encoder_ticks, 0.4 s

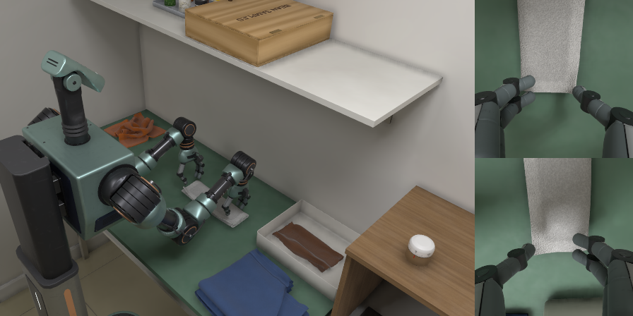R joints 30 -11 84 -2 -113 5, 556 -130 71, 0 14 -99, 100 0 0, 47, tips 0 -33 146, 12 32 147, -12 32 147. L joints 30 -12 83 -2 -112 5, 558 124 71, 1 -14 -99, -100 0 -1, 47, tips 0 33 145, 12 -32 147, -12 -32 147. Torso joints 694. Base. Camera -398 -1036 1243, 59 56 -58, 71 -71 4
2386,1921,3003,2031,762,2106,47,0,-33,146,12,32,147,-12,32,147,2388,1913,2997,2022,768,2104,47,0,33,145,12,-32,147,-12,-32,147,694,0,0,2048

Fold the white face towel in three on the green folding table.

2383,1924,3034,2042,742,2108,47,0,-33,146,12,33,147,-12,32,147,2385,1913,3028,2031,749,2104,48,0,33,145,12,-32,147,-12,-32,147,694,0,0,2048
